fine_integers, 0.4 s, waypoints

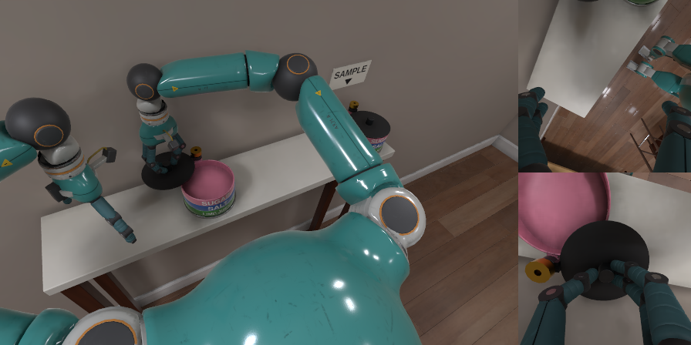R 511 61 101, 0 1 -100, -26 97 1, 16, tips 0 -18 145, 12 16 147, -12 15 147. L 374 227 150, -1 1 -100, -87 -50 0, 126, tips 0 88 137, 12 -87 138, -12 -87 138. Base. Camera -36 116 651, 56 -35 -75, -47 -88 6
51065,6146,10126,4042,-31133,-141,1649,0,-1773,14521,1152,1648,14657,-1152,1525,14747,37370,22728,15032,-27160,15740,119,12610,0,8809,13686,1152,-8682,13812,-1152,-8682,13818,0,0,0

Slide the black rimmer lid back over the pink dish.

50119,5860,10544,5779,-31292,-665,0,0,-1228,14351,1152,1123,14508,-1151,779,14502,37373,22714,15036,-27159,15742,118,12610,0,8806,13672,1151,-8690,13803,-1152,-8689,13809,13,-2,-2
